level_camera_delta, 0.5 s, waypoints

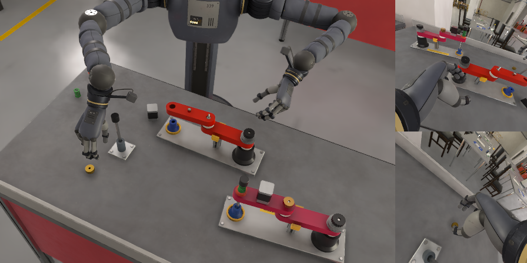R -255 934 706, 2 100 -1, -35 0 -94, 50, tips 15 14 124, 24 79 125, 6 80 126, -10 40 66, -21 40 59. L 257 934 902, -77 64 -7, -9 0 100, 56, tips 15 -11 124, 24 -82 126, 6 -82 125, -10 -40 66, -22 -40 59. Base. Camera 1077, 4 77 64, 100 -5 0

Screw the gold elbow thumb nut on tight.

R448588506501499502499t500500500i500500500m500500500r500500500l499500499 L500500500500500500499t500500500i500501500m500500500r500500499l500500500
